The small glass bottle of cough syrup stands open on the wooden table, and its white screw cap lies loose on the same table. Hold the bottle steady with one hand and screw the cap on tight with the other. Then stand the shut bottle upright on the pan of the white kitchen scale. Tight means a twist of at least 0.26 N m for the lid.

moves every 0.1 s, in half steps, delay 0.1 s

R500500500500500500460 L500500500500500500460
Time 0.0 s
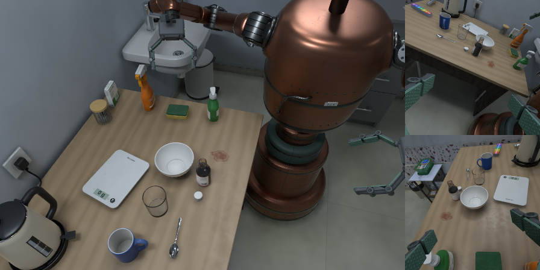C550 R466661471501567425400496495138e509668577 L597666362421558522519489598138e703687382

R500502494500498504460 L498500500500500500460
R501506482499492508460 L496502502500500500460
R501512464501484516460 L490504503500500500461
R502518446500478524460 L483508507
R501522432499472532460 L477510508500500502500
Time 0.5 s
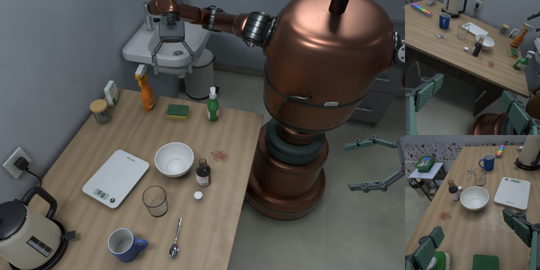C550 R467662468501567426401490490112e507669575 L597666362421558522519489598109e703687382

R502526424499468536460 L473512510
R502526420499466538463 L467514511
R504526420499466538500 L461516513498500504500
R502526420499466538500 L453520516
R504526422499468538500 L448522518498498504500
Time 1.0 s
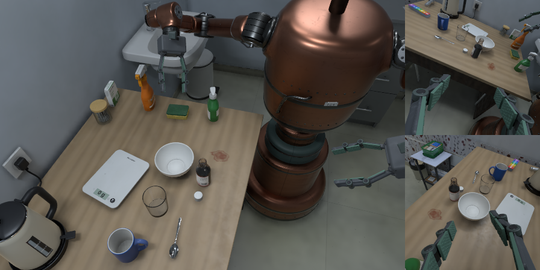C550 R467668452501567426412466468066e497672568 L590669364420557521519490598092e700689382

R502526420499468538500 L444524518498498504500
R504528420499466538500 L442526519
R502526420499466538500 L440526521498500504500
R502526422499466538500 L438526521500500504500e459528505
R502526422499468538500 L438526521500500506500
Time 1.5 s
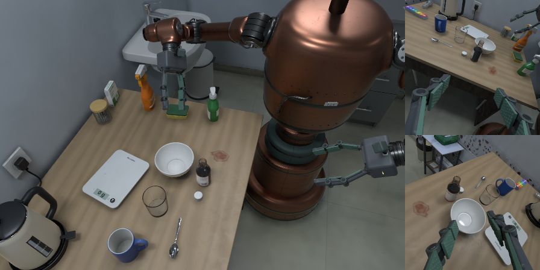C550 R467674435501567426434445449061e486674558 L578675368419555520519492598092e694693382

R504528422499468538500 L438526521
R504528420499466538500 L440526519498498504500
R502526420499466538500 L440526521498498504500
R502526420499466538500 L440526521498498504500
R502526422499468538500 L440526521498498504500
